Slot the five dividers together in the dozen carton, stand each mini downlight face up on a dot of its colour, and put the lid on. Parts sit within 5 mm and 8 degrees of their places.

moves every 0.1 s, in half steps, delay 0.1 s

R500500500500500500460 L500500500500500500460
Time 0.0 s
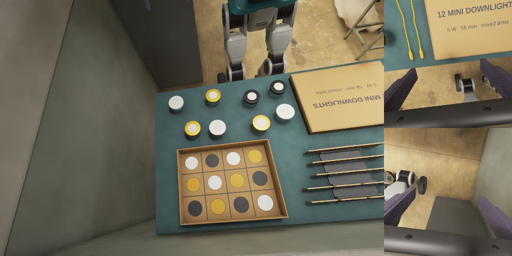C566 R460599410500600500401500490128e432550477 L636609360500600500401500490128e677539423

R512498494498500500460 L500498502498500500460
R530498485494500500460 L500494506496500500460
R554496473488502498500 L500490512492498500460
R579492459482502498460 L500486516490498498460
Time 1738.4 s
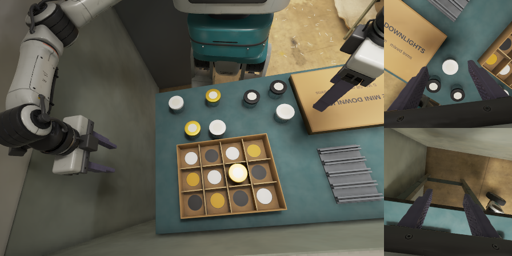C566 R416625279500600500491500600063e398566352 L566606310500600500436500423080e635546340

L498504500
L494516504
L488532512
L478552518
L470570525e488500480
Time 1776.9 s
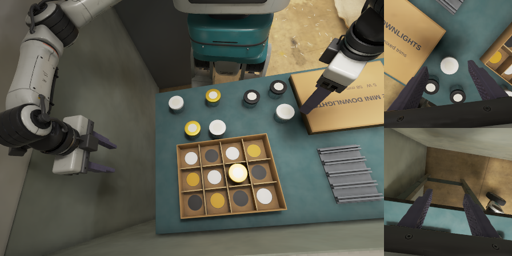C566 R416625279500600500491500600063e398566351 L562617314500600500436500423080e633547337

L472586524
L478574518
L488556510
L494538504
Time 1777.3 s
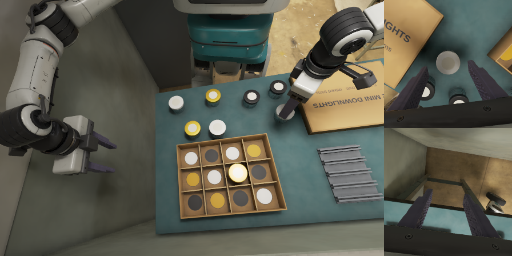C566 R416625279500600500491500600063e398566351 L556636319501600500436500423080e627549329

L498520500
hold
hold
hold
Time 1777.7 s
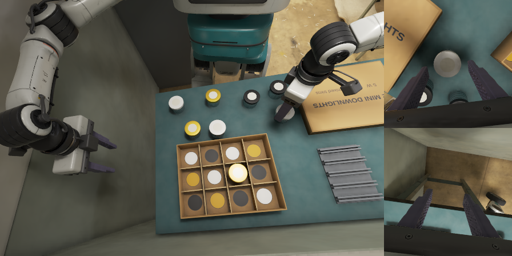C566 R416625279500600500491500600063e398566351 L555641320500600500436500423080e626551327

L506484496
L512466492
L518446486
L524430482e525484536
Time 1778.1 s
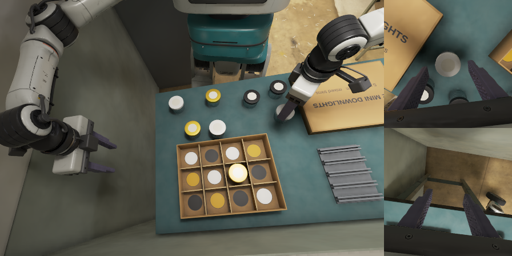C566 R416625279500600500491500600063e398566351 L557636319500600500436500423080e628550329

L528414476e525482538
L530406473e521486534
L530412475e514488528
L526426480
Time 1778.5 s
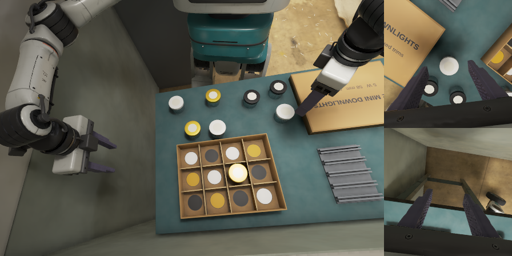C566 R416625279500600500491500600063e398566352 L563617313499600499436499423080e634547337

L518446484
L512464490
L508482496
L504494498
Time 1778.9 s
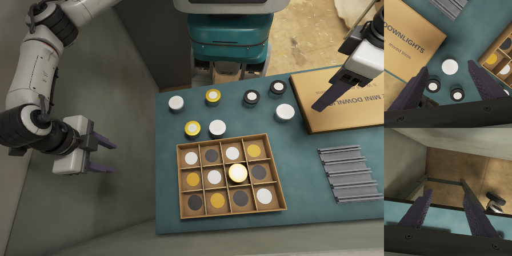C566 R416625279500600500491500600063e398566352 L566606310500600500436500423080e635546341

hold
hold
L492516504
L484534510
L478554518
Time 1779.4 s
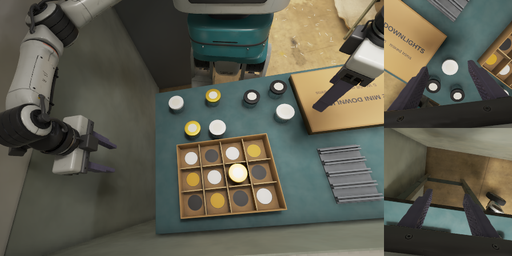C566 R416625279500600500491500600063e398566351 L566607311500600500436500423080e635546340

L470570525
L466584529e482502472
L465592531e475502464
L470586525e473508462
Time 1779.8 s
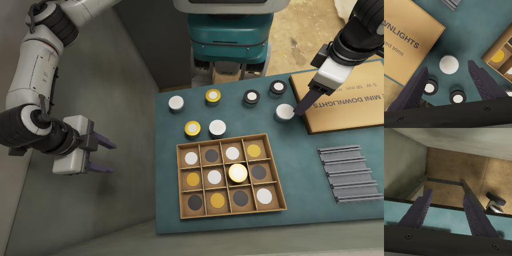C566 R416625279500600500491500600063e398566351 L560622316501600500436500423080e632547335

L480574518
L488556510
L494538504
L498518500
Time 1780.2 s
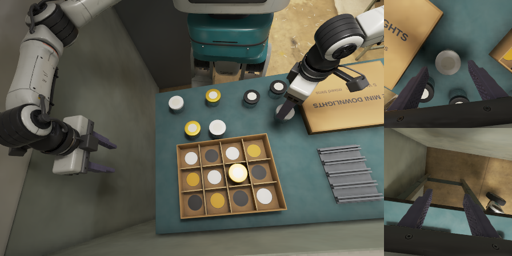C566 R416625279500600500491500600063e398566351 L555638320500600500436500423080e626549328

hold
hold
L506486496
L512468492
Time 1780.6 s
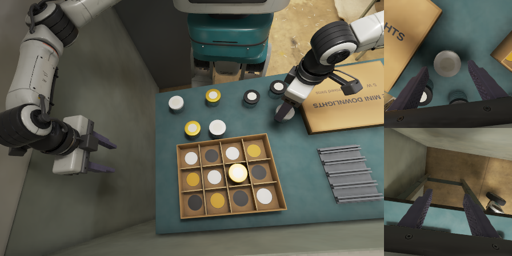C566 R416625279500600500491500600063e398566352 L555641320500600500436500423080e626550327

L518446486
L524428480502498500500
L528414476
L530406473
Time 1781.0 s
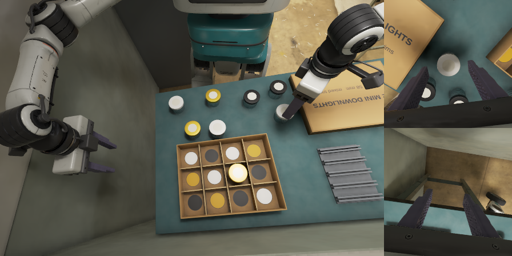C566 R416625279500600500491500600063e398566352 L559630317500600500437500423080e631549333

L530412475
L526426480
L520446486
L512462490
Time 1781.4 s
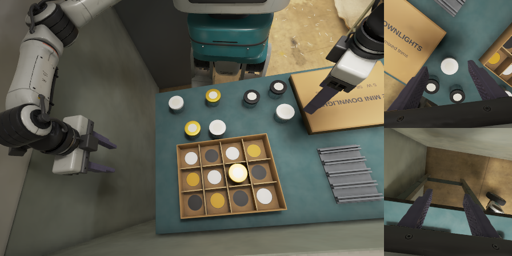C566 R416625279500600500491500600063e398566352 L565611312499600500437500423080e635548339

L506482494
hold
L500500500
hold
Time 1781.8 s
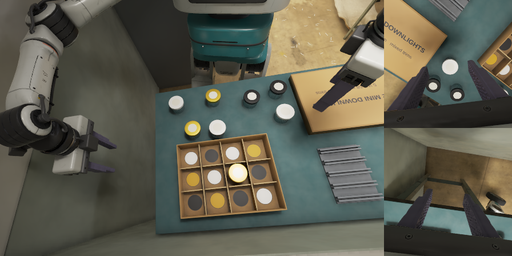C566 R416625279500600500491500600063e398566352 L566606310500600501437500423080e635547340

L498502500
L494516504
L488532512
L478552518e494500490
L470570525e488500482
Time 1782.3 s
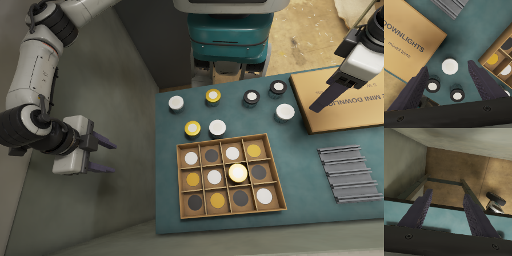C566 R416625279500600500491500600063e398566352 L565609311500600500437500423080e635547339

L466584529e482504472
L466592529
L470586525
L478574518
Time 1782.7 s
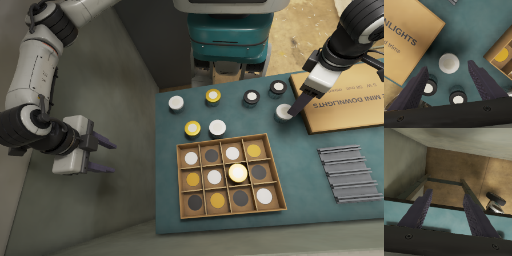C566 R416625279500600500491500600063e398566351 L558627317501600501437501423080e630548333

L488556510
L494538504
L498520502
hold
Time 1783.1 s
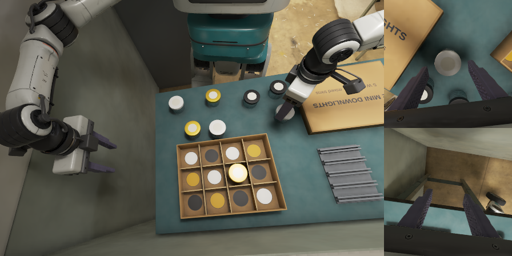C566 R416625279500600500491500600063e398566351 L555640320500600501437501423080e626551327

hold
hold
L504484496
L510466490e512486518
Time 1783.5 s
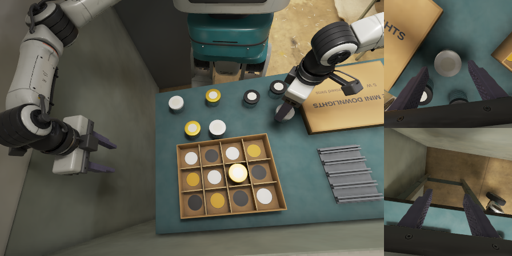C566 R416625279500600500491500600063e398566352 L555640320500600501437500423080e627552327

L518446484e523484530
L524430480e527486536
L530414475e529488540
L532406473e523488536
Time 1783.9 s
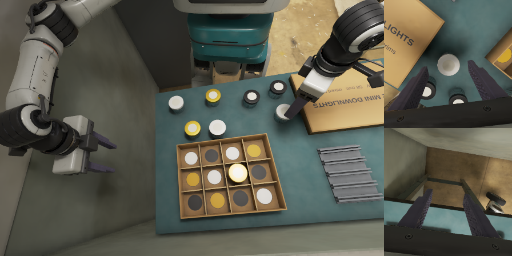C566 R416625279500600500491500600063e398566352 L559627316500600500437500423080e631549333

L530412475e514488526
L526426480500502498500
L518446486
L512464490
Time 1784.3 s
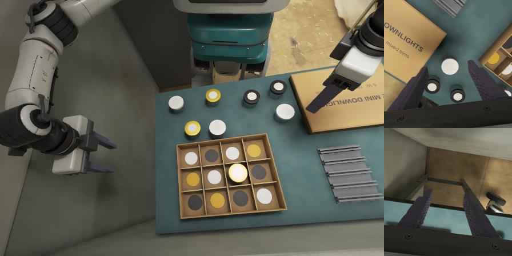C566 R416625279500600500491500600063e398566352 L565609311499600500436500423080e635547340

L506482494
hold
L500500500
hold
L500502500
L494516504
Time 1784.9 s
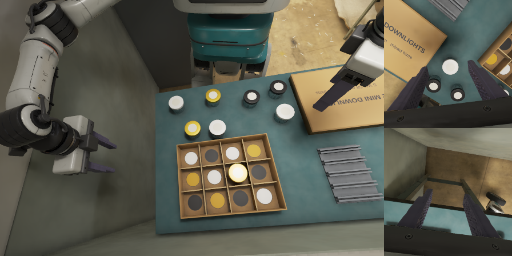C566 R416625279500600500491500600063e398566352 L566606310500600500436500423080e635546340

L486532510
L478552518
L470570525e490504482
L466586529e484502474
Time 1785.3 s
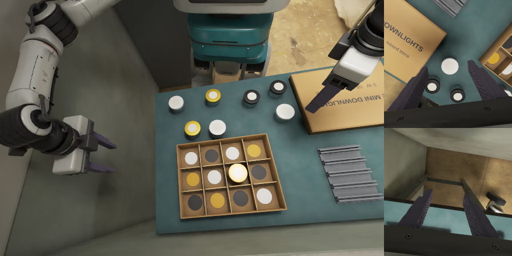C566 R416625279500600500491500600063e398566352 L564612313500600500436500423080e634547338

L464592529
L470586525
L480574518
L488556510
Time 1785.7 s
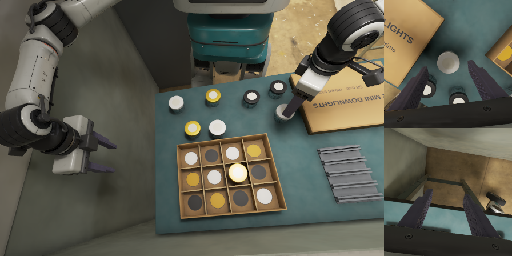C566 R416625279500600500491500600063e398566352 L557632318501600500436501423080e628548330

L494538504
L498518500
L500506500
hold
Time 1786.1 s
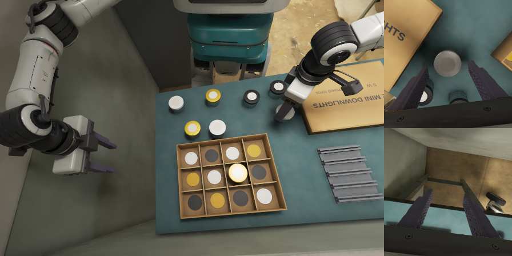C566 R416625279500600500491500600063e398566351 L555641320500600500436500423080e626551327

hold
L504484496
L510466490
L518446484e523484530
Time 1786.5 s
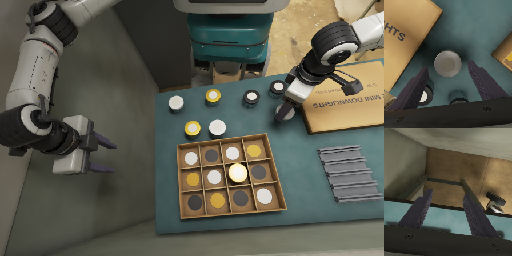C566 R416625279500600500491500600063e398566352 L555640320500600500436500423080e627551328

L524430482e525484536
L530414475e527486540
L532406473e523488536
L530412475e516488528
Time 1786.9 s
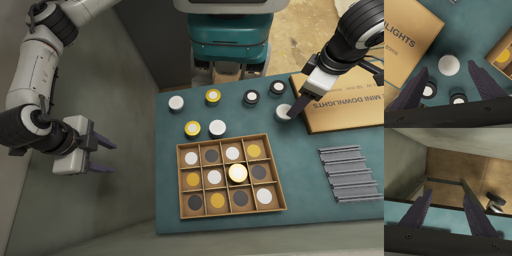C566 R416625279500600500491500600063e398566352 L560625315500600500436500423080e632548335

L526424480e508488518
L518444484e504490510
L512464490e500492504
L506482494
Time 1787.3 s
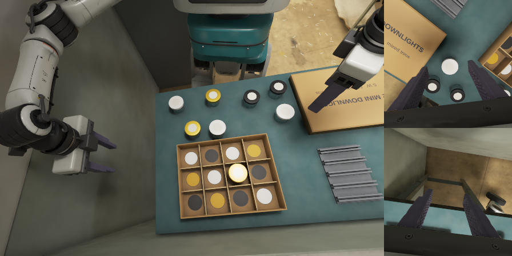C566 R416625279500600500491500600063e398566352 L566608311499600500436500423080e635546340

hold
hold
hold
L494516506
